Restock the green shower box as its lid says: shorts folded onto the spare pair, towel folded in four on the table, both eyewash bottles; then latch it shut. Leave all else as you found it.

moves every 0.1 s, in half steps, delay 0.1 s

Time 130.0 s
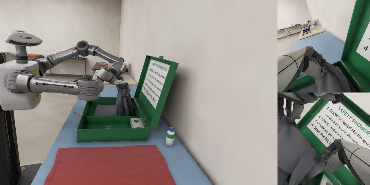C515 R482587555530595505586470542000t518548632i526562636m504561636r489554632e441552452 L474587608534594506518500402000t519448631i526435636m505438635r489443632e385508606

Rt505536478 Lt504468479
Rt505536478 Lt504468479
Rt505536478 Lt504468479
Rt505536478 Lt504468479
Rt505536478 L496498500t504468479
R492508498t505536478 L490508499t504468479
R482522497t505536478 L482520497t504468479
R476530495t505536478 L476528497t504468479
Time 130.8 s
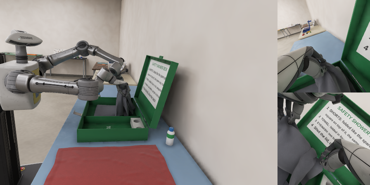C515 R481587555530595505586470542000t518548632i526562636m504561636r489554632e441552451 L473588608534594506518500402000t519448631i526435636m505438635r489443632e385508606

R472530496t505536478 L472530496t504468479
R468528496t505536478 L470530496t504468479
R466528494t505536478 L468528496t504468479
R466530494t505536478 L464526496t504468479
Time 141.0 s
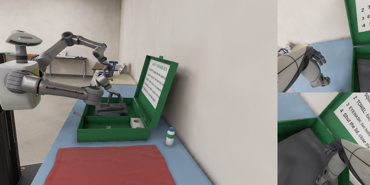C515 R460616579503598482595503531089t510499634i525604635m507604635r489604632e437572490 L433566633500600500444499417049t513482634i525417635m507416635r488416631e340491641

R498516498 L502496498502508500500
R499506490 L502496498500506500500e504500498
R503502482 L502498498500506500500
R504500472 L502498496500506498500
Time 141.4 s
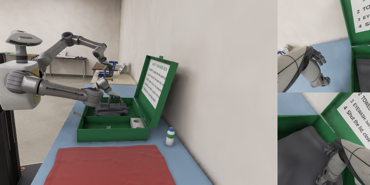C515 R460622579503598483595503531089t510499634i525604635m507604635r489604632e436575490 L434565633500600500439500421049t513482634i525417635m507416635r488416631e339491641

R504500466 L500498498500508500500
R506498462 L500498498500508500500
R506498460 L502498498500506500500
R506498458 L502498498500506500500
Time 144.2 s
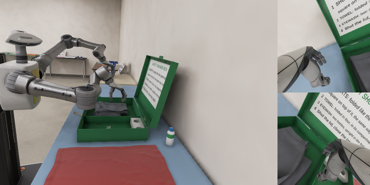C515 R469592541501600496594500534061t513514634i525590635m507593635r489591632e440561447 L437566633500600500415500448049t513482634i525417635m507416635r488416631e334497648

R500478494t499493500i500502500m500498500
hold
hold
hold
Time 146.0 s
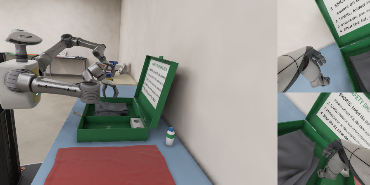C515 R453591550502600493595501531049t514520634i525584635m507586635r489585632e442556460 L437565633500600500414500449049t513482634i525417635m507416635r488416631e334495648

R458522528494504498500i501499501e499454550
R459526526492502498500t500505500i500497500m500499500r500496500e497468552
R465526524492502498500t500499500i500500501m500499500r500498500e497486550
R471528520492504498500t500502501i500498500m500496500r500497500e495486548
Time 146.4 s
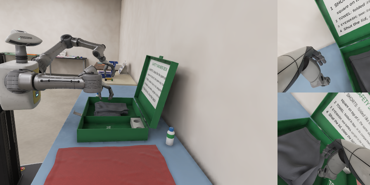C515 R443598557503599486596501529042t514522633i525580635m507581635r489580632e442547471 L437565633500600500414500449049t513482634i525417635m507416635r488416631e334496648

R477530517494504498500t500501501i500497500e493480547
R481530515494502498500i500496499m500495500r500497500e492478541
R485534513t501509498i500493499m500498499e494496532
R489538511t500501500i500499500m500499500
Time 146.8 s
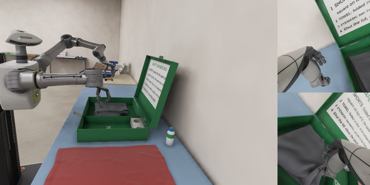C515 R438605562504598480596501527036t514525634i525577635m507577635r489577632e440543481 L437565633500600500414500449049t513482634i525417635m507416635r488416631e334496648

R491542511t500502499
R490546509t500505499i500499500m500498500r500499500
R490544509t500499500i500499500m500498500
R492540506t500503500i500498500m500499500r500499500
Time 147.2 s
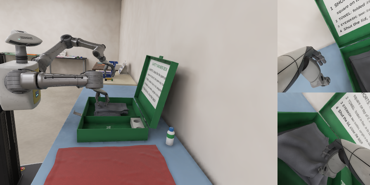C515 R436614565504598479596502527030t515529633i525575635m507576635r489576632e440548485 L437565633500600500414500449049t513482634i525417635m507416635r488416631e334496648

R494528502t499497501i500500501
R496516498t500502500i500499500r500497500
R498508492t500498500i500501500m500499500r500499500
R501502484i500500499
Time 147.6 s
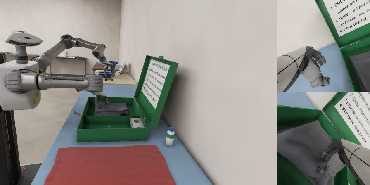C515 R435621566504598479596501527028t515529634i525573636m507574635r489574632e440553487 L437565633500600500414500449049t513482634i525417635m507416635r488416631e334496648

R503500478i500501500r500501500
R502500472e505492478
R504500468t500502500i500499500r500498500e504492474
R504498466t500506499i500497499m500499500r500496500
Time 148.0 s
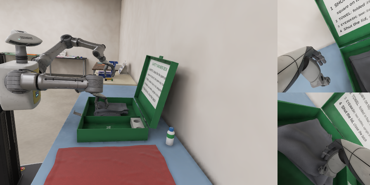C515 R435622562504598480596501527029t515528633i525574635m506573635r489574632e440552483 L437565633500600500414500449049t513482634i525417635m507416635r488416631e334496648

R504500464t501510498i499495499m500498499r500496500
R504500466t500507499r500497500
R504502468t499502500i500498500m500499500r500498500
R506504468t499498501r500498500
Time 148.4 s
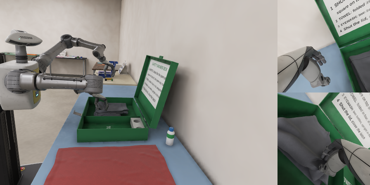C515 R436622555504598480596501527018t516537632i524570634m507572634r489570632e441552477 L437565633500600500414500449049t513482634i525417635m507416635r488416631e334496648

R504504466t499496501i501501501m500499501r500498500
R504504464r500498500
R506504464t499497501
R506506466r500498500
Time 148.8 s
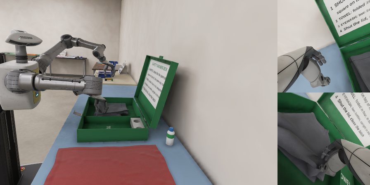C515 R438623548504598480596501527019t516535633i525570635m507571635r489567632e442553470 L437565633500600500414500449049t513482634i525417635m507416635r488416631e334496648

R504504470
R502502474
R503496478t499497500i500502500m500501500r500502500
R503488482r500505500e499482486
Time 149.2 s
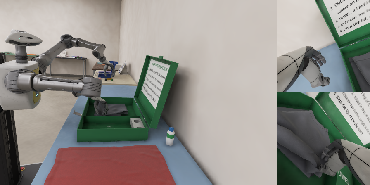C515 R439623543504598480596501527021t516533634i525570635m506571635r489566632e442553464 L437565633500600500414500449049t513482634i525417635m507416635r488416631e334496648

R503472488t499493500i500506500m500505500r500510500e498474492
R503458490t499496501i500502501m500502501r500506500
R505448490t499493501i500505501m500504501r500506500
R508442492504498502500i500501500m500502500r500502500
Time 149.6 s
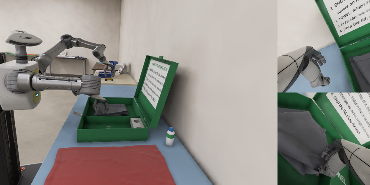C515 R440619540504598480596501527029t515529634i525574635m507574635r489574632e442548460 L437565633500600500414500449049t513482634i525417635m507416635r488416631e334496648

R515438489510496503500t499491500i500505500m500505500r500505500
R527432488514494503500t499496500i500499500m500500499r499500500
R539424490516494503500t499494500i500502500m500502500r500502500e486462437
R550418491516494505500t500497500e482458439
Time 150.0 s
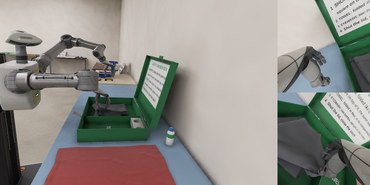C515 R443606538503599486596501529039t514522634i525577636m507577635r489578632e440541452 L437565633500600500414500449049t513482634i525417635m507416635r488416631e334496648

R560412495516494505500t500497500i500506500m500505500r500505500e481460443
R560414495516494503500t500498500i500506500m500506500r500506500e481468451
R538444496512496501500
R512478497
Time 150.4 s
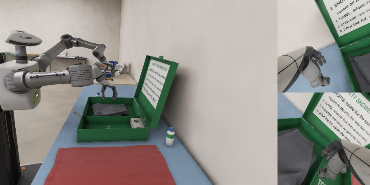C515 R455588537500600498594501534046t513519634i525581636m507581635r489582632e436532440 L437565633500600500414500449049t513482634i525417635m507416635r488416631e334496648

hold
hold
hold
R510490469 L497506482500488500500i500499500
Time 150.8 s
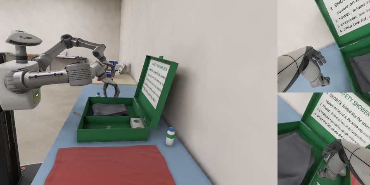C515 R457585537500600500594500534049t513518634i525583636m507583635r489584632e435532438 L437565633500600500414500449049t513482634i525417635m507416635r488416631e334496648

R525480440 L496516466500476500500
R530476424 L495520456500470500500
R530476426 L495522456500470502500t500501500r500499500
R528478430 L496522460498470502500
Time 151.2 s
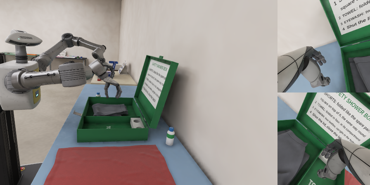C515 R462582526500600500594500534049t513518634i525583636m507583635r489584632e431531428 L437569626500600499424499435050t513482634i525416635m507416635r488416631e338494644

R526478434e467486448 L496524464498470500500i500499500m500499500
R524478438 L496526466500470500500
R523478443 L494526464500470502500t500501500r500499500
R521482447 L494526464498470502500
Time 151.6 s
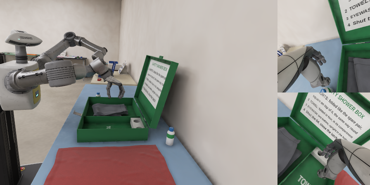C515 R468577512500600500594500535049t513518634i525583636m507583635r489584632e424528416 L436575619500600498440498420051t513482634i525415635m507415635r488415631e347491637

R521484451 L496528466498472502500e548498461
R518484457 L496530468498472502500
R514486463 L494530468500470500500t500501500i500499500
R508488471 L494532470500470500500
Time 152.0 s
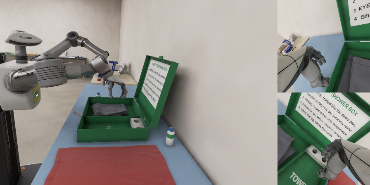C515 R473574501500600500594500534049t513518634i525583636m507583635r489584632e418527408 L436581611499600497459497409052t513483634i525415635m507415635r488415631e356490629

R507490480 L494532470498470502500m500499500r500499500
R503494488 L494532472498470502500
R500496494 L494534472498472500500
L494534472498472500500
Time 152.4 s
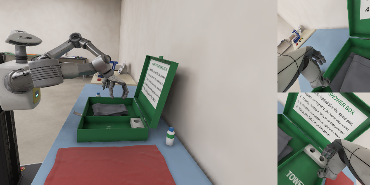C515 R475573497500600500594500534049t513518634i525583636m507583635r489584632e416527405 L435588605500600496481496402053t513484634i525415635m507414635r488414631e365493622

L494534472498472500500
R498498502 L495534474498474500500
L494536472498478500500
L494540472498480500500
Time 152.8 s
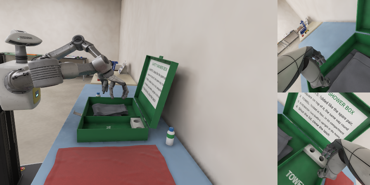C515 R475573497500600500594500534049t513518634i525583636m507583635r489584632e416527405 L434596598501600495501495400053t513484634i525415635m507414635r488414631e373497616

L492542472498482500500
L492544472498484500500e531528476
L493544474496484500500
L495544478496484500500
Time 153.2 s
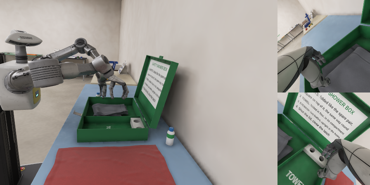C515 R475573497500600500594500534049t513518634i525583636m507583635r489584632e416527405 L434606592501600494515493401053t513484634i525415635m507414635r488414631e380503612

L495544482498484498500
L495540490498488498500
L496536494498490500500
L498534498
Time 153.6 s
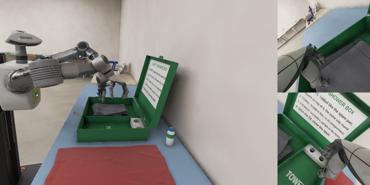C515 R475573497500600500594500534049t513518634i525583636m507583635r489584632e416527405 L433615589502600492525492403053t513484634i525415635m507414635r488414631e385509609

L496534500
L498530502
L498528502
L498528502
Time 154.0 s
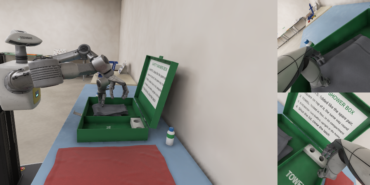C515 R475573497500600500594500534049t513518634i525583636m507583635r489584632e416527405 L433622588502600492526492404053t513484634i525415635m507414635r488414631e387515609

L496524502
L496514500
hold
hold
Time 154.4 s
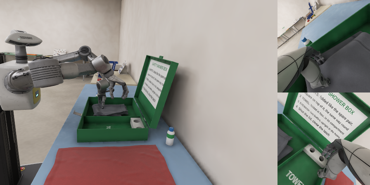C515 R475573497500600500594500534049t513518634i525583636m507583635r489584632e416527405 L433626589502600492526491404054t513484634i525414635m507414635r488414631e389518609

hold
Lt500500501i499499501
hold
R496498504 Lt500501501
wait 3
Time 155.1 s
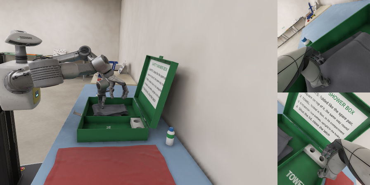C515 R475573498500600500594500534049t513518634i525583636m507583635r489584632e416527405 L433626588502600492526491404054t513484634i524414636m507414635r488414631e389518609

Lt500499499i500501499r500503500
Lt501491499i500505499m500502500r500506500
Lt501483497i500510498m500505499
Lt502478496i500512498m499506499
Lt502470492i499516497m499509498r500503500
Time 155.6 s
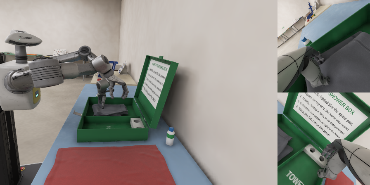C515 R475573497500600500594500534049t513518634i525583636m507583635r489584632e416527405 L433626588502600491526491404047t514480634i524418635m507416635r488419631e389518609

Lt501479495i499511498m500508499r500505500
L498502502t500488497m500506499r500506500
Lt499497501i500502501m500504501r500507500
Lt499500501r500506500
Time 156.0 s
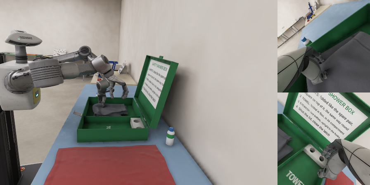C515 R475573497500600500594500534049t513518634i525583636m507583635r489584632e416527405 L433626588502600491526491404017t517461630i524431633m506425633r488423631e389518608

Lt498502502i501500501m500501501
Lt499500501i500502500m500502500r500505500
Lt499502501i500501500
Lt499496499i500504499m500503499r500504500
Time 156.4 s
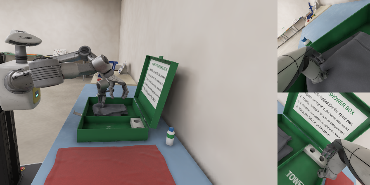C515 R475573498500600500594500534049t513518634i525583636m507583635r489584632e416527405 L433626588502600492526491404017t517462632i524431634m506427635r488429631e389518608

Lt500493498i500506499m500504499
Lt501484494i499511497m500506498
Lt502476490i498515495m500508497r500502500
Lt503468485i498519493m500511497r500503500
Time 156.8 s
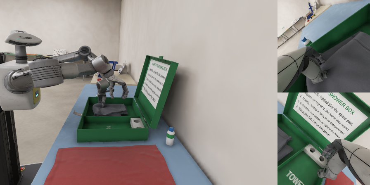C515 R475573497500600500594500534049t513518634i525583636m507583635r489584632e416527405 L433626588502600491526491404012t517461631i524434634m506430634r488431632e389518608

L498502500t504467483i498519492m500511496
Lt504467483i498519492m500511497r500504499
Lt504467482i497521491m500511496r500504499
Lt504467482r500504499
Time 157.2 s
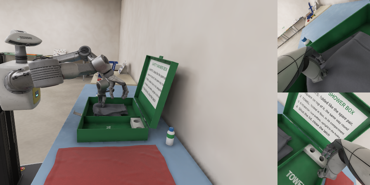C515 R475573497500600500594500534049t513518634i525583636m507583635r489584632e416527405 L433626588502600492526491404006t518457631i524436633m507434633r488433632e389518608

Lt504466482i498522491m499511496r501505499
Lt504466481i500522491
Lt504466481
Lt504465481i499523491m500511496r500504499
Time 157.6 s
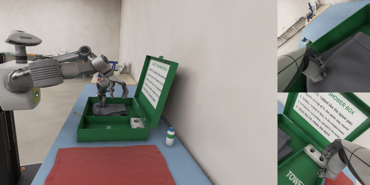C515 R475573498500600500594500534049t513518634i525583636m507583635r489584632e416527405 L433626588502600492526491404005t518457631i524436634m506435634r489435632e389518608

Lt504465481r500505499
Lt505464480i495523490m500512495
Lt505463480m499513495r500506499
Lt505463480i495523490
Lt505463479i497524489
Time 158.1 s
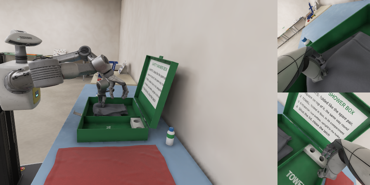C515 R475573498500600500594500534049t513518634i525583636m507583635r489584632e416527405 L433626588502600492526491404005t517458632i524437635m507436634r489436632e389518608

Lt505462479r500510496
Lt505462479i495524489m499513494
Lt505462479i498525489
Lt505462479
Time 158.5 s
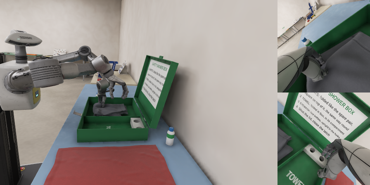C515 R475573498500600500594500534049t513518634i525583636m507583635r489584632e416527405 L433626588502600492526492404005t517458632i522436635m506437634r488441631e389518608

Lt505462479
Lt505461478
Lt505461478m500513494
L498500500502500500500t505461478
L498494500506500502500t505461478
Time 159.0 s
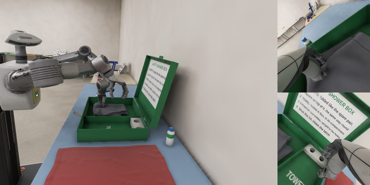C515 R475573498500600500594500534049t513518634i525583636m507583635r489584632e416527405 L433626588502600492526491404005t517458632i526437635m505437634r488443630e389518608

L498488500510500503500t505461478
L498486500512500503500t505461478
L498490502510502501500t505461478
L498494506506504502500t505461478
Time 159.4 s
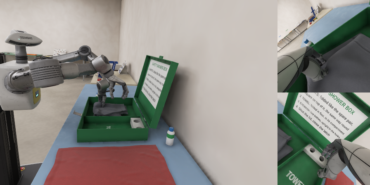C515 R475573497500600500594500534049t513518634i525583636m507583635r489584632e416527405 L433624588500600498527498404005t517458633i526437635m505437634r488443630e390517605

L498496508502504500500t505461478
L499498510502504500500t505461478
L499498514502506500500t505461478e502498494
L501498516502506500500t505461478
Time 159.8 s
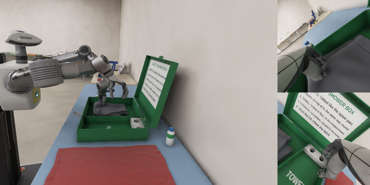C515 R475573498500600500594500534049t513518634i525583636m507583635r489584632e416527405 L434624589500600501524501403005t517458633i526437635m505437635r488443630e390516604

L499498516504506500500t505461478
L499498518504506500500t505461478
L499498520502506500500t505461478i494525488
L499498522502506502500t505461478e499510516
